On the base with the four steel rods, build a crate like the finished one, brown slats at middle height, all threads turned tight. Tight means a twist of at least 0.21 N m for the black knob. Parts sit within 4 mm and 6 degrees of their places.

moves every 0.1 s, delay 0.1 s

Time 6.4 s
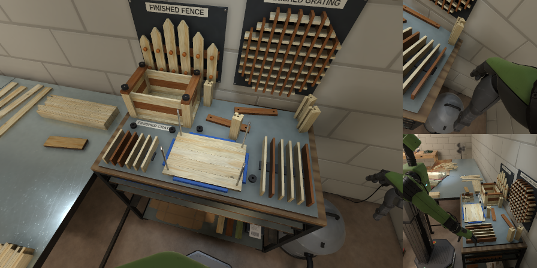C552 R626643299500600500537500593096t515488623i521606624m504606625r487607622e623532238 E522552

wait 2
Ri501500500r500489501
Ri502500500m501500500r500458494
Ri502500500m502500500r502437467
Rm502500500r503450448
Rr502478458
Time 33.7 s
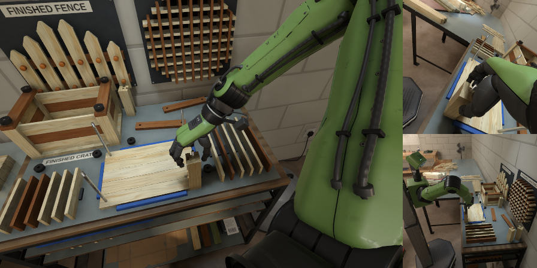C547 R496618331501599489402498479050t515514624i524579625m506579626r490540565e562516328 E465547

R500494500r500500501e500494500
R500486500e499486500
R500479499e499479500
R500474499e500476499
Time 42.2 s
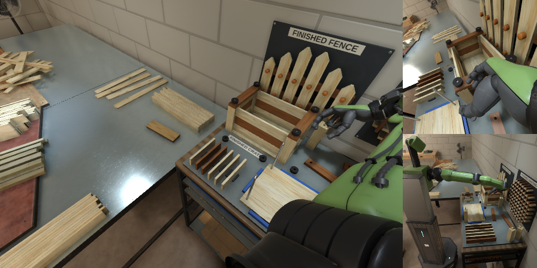C547 R609625366434567468476521595050t515514624i524579625m506579626r490540566e602568310 E465547

R526518494501518502500
R523519497501518502500
R521520501502518502500
R519521504502519501500
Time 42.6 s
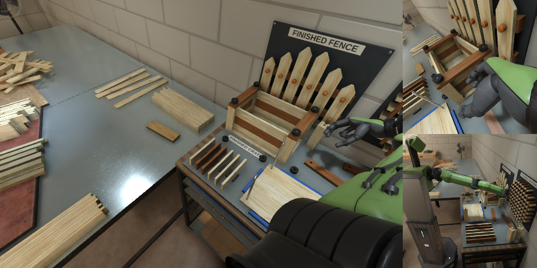C547 R620633365425565488502520598050t515514624i524579625m506579626r490540566e605575303 E465547

R517522507502518501500
R515523509503518501500
R514524511503519501500
R513524513503519501500
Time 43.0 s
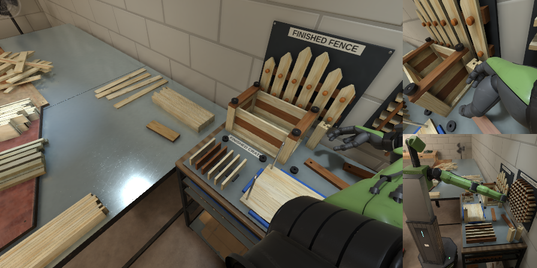C547 R628644369424564514531517594050t515514624i524579625m506579626r490540566e605584298 E465547

R513523515503519500500
R513522516502518498500
R513522517501518497500
R512519518501517496500
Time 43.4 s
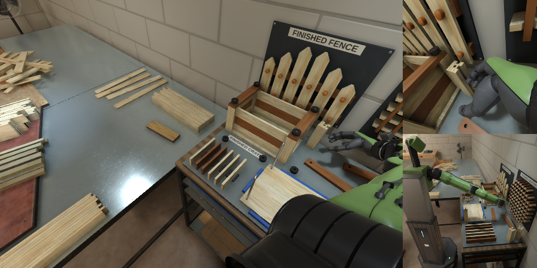C547 R634654377432564536556513582050t515514624i524579625m506579626r490540566e604590297 E465547

R509515516501514495500
R507511514501510495500
R504508510501507496500
R502505507501505497500
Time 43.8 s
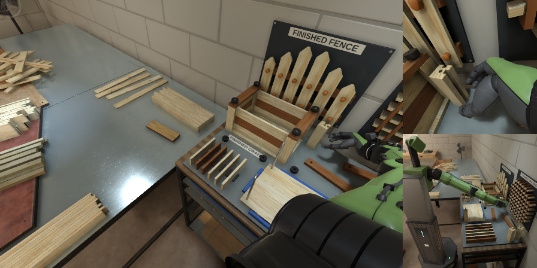C547 R637659383443567547569508572050t515514624i524579625m506579626r490540566e603592297 E465547

R500503504500503498500
R499502503500502498500
R499502503500502498500
R498502503501502499500
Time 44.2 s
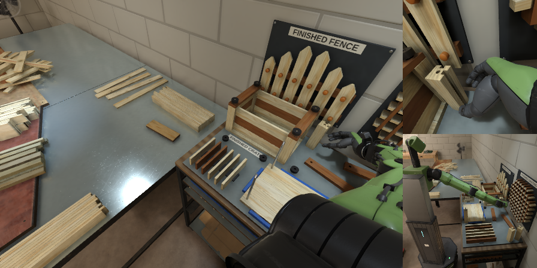C547 R637660385446569549572506570050t515514624i524579625m506579626r490540566e603592297 E465547

hold
hold
R500500500
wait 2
R497502502499500499500
